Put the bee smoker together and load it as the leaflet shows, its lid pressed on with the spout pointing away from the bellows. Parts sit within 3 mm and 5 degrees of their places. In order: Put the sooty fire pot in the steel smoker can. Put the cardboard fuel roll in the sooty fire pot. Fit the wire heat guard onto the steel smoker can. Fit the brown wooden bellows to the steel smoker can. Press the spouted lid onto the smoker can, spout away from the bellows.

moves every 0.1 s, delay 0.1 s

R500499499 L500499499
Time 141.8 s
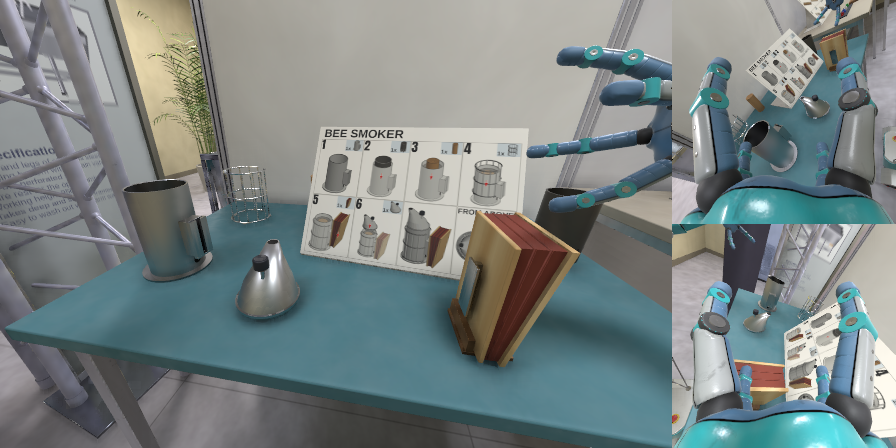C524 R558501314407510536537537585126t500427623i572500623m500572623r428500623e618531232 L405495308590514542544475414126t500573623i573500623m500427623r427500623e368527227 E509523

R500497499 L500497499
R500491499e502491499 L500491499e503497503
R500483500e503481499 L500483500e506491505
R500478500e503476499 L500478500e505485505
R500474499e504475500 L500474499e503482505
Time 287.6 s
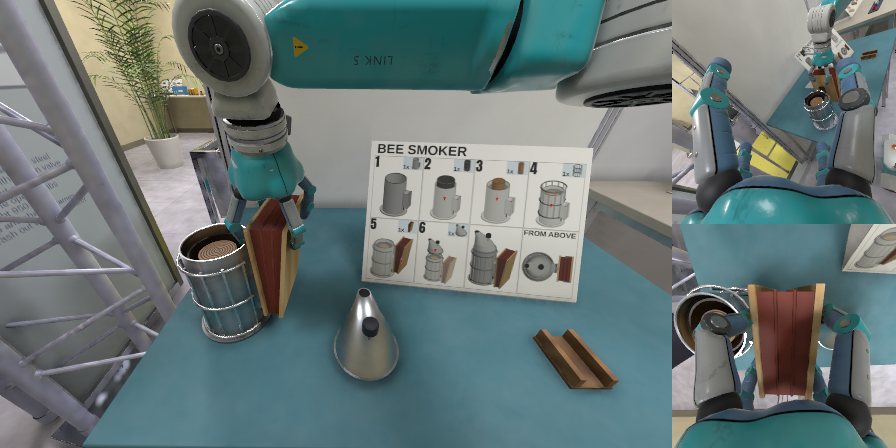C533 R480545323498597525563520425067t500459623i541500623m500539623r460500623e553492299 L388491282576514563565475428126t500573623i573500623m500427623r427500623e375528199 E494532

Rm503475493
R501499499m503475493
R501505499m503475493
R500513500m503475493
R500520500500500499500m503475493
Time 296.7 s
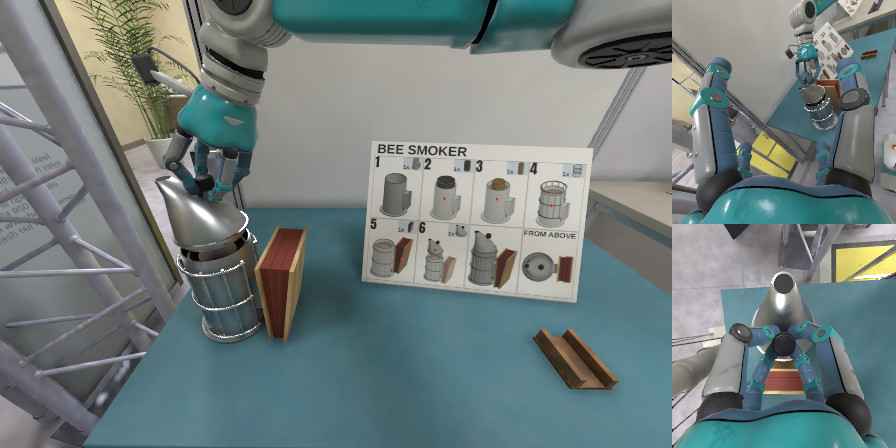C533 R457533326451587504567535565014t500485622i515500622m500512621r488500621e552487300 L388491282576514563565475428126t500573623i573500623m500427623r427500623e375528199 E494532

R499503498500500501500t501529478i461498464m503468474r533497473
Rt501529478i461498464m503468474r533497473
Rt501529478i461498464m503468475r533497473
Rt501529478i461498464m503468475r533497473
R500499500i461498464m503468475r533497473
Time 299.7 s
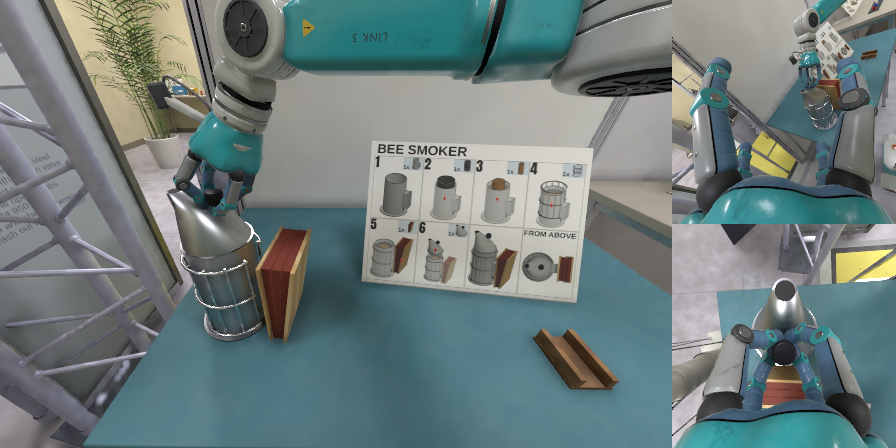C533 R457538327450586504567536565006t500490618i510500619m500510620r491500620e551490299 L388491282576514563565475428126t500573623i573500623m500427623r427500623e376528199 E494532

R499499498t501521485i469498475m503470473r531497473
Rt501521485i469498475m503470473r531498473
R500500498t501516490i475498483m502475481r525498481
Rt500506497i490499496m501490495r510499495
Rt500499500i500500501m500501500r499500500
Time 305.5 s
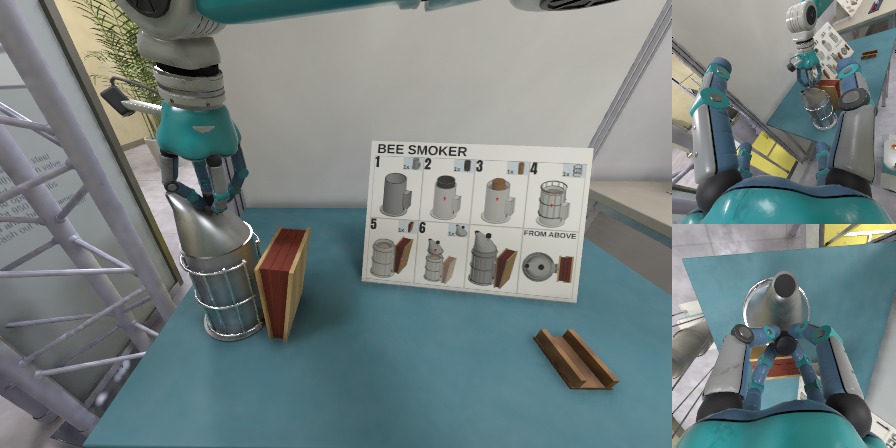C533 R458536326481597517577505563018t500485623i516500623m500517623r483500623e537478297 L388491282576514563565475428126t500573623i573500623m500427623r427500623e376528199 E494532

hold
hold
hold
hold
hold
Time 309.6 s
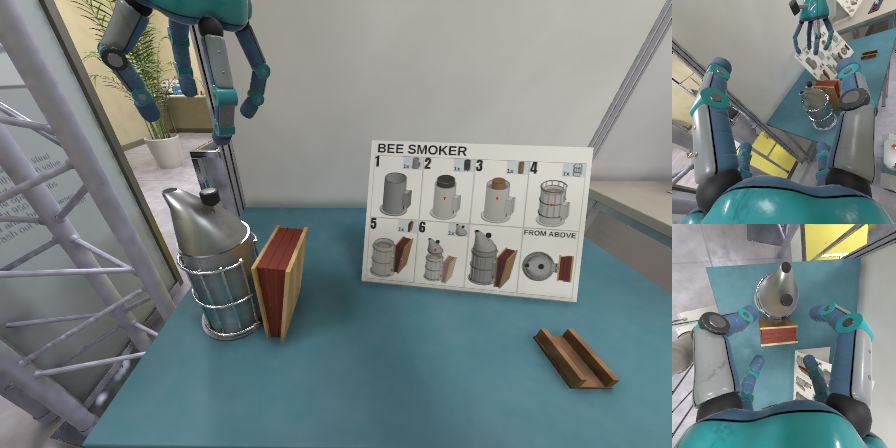C533 R467507317470592526577506564074t500456623i544500623m500544623r456500623e555465303 L388491282576514563565475428126t500573623i573500623m500427623r427500623e375528199 E494532

hold
hold
hold
hold
hold
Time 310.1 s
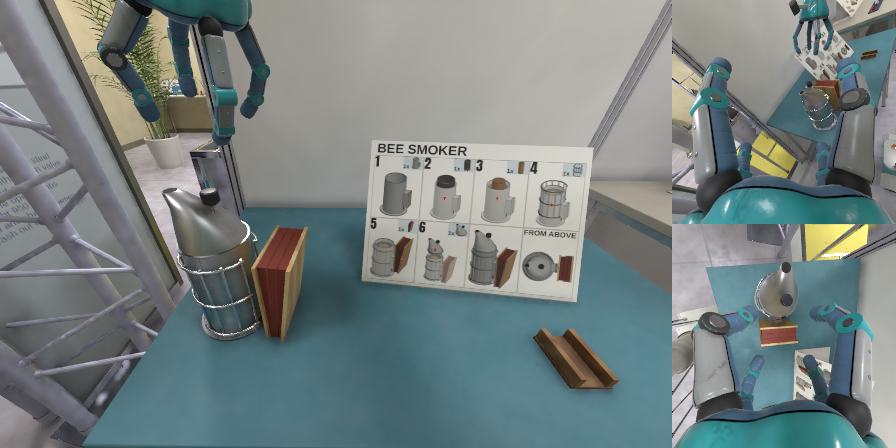C533 R467507317470592526576506564074t500456623i544500623m500544623r456500623e555465303 L388491282576514563565475428126t500573623i573500623m500427623r427500623e375528199 E494532

done
